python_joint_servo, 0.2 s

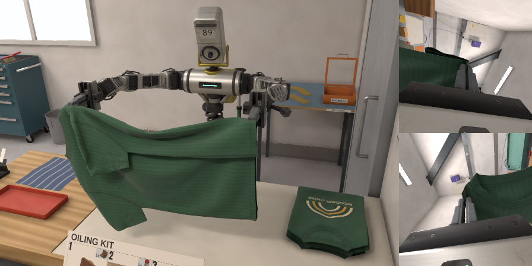R joints 102 25 -90 42 -144 21 -34, 805 -269 1355, 100 -1 -1, -1 0 -100, 5. L joints 101 31 -88 39 -121 15 120, 801 335 1353, 100 -1 -1, 1 0 100, 4. Torso joints 487. Base. Camera 1728 499 1729, -86 -30 -40, -31 95 -4
right.servo_j([1.784, 0.443, -1.579, 0.740, -2.513, 0.371, -0.587])
right.gripper.move(0.005)
left.servo_j([1.771, 0.535, -1.545, 0.674, -2.111, 0.255, 2.100])
left.gripper.move(0.004)
torso.move(0.487)
base.move(0.000, 0.000, 0.000)

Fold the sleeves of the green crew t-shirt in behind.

right.servo_j([1.788, 0.491, -1.583, 0.834, -2.505, 0.426, -0.582])
right.gripper.move(0.007)
left.servo_j([1.787, 0.592, -1.584, 0.781, -2.181, 0.301, 2.213])
left.gripper.move(0.000)
